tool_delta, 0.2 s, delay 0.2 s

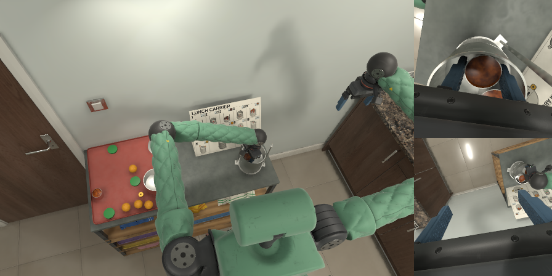R 593 917 699, 0 100 0, -97 0 -23, 110. L 274 1500 756, -11 99 -5, -43 0 90, 52. Base. Camera 1611, 3 86 51, 100 -3 0

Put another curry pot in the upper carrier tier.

R500500500 L500500504500500500498 B500500500
